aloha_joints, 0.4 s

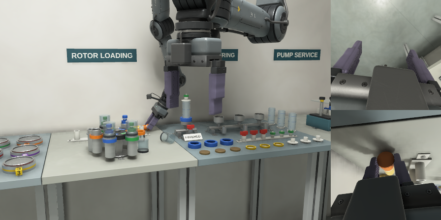R joints -30 30 -81 34 54 -19 -76, -112 -489 30, 40 -40 -83, 50 85 -17, 33. L joints 13 2 4 87 6 -100 -10, 505 295 301, 0 0 -100, 0 -100 0, 94. Torso joints 757. Base. Camera 957 655 394, -71 -68 -18, -69 72 0
[0.224, 0.035, 0.066, 1.522, 0.110, -1.750, -0.181, 1.00, -0.519, 0.518, -1.407, 0.586, 0.934, -0.339, -1.330, 0.35, 0.757, 0.000, 0.000, 0.000]

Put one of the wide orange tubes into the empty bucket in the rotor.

[0.225, 0.035, 0.066, 1.521, 0.110, -1.748, -0.181, 1.00, -0.590, 0.871, -1.419, 1.183, 0.928, -0.456, -1.382, 0.25, 0.757, 0.000, 0.000, 0.000]
